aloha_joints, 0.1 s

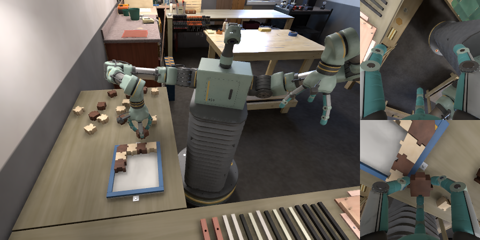R joints 114 69 -98 120 -116 121 -14, 384 -348 87, 0 1 -100, -91 -41 0, 47, tips 0 -31 147, 28 17 147, -26 15 146. L joints 152 57 -108 110 -104 145 -92, 318 310 291, 0 0 -100, 0 -100 0, 142, tips 0 82 147, 71 -41 147, -71 -41 147. Torso joints 251. Base. Camera 982 -50 703, -75 -14 -64, -21 98 3
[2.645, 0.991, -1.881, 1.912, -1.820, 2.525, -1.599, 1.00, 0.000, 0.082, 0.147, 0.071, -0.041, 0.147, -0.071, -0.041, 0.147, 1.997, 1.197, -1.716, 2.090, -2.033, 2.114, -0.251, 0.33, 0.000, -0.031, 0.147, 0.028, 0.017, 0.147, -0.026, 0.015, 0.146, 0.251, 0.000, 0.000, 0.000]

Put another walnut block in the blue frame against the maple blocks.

[2.647, 0.991, -1.881, 1.911, -1.820, 2.527, -1.601, 1.00, 0.000, 0.082, 0.147, 0.071, -0.041, 0.147, -0.071, -0.041, 0.147, 2.022, 1.104, -1.803, 1.918, -2.014, 2.040, -0.728, 0.22, 0.000, -0.019, 0.143, 0.013, 0.006, 0.141, -0.014, 0.008, 0.141, 0.250, 0.000, 0.000, 0.000]
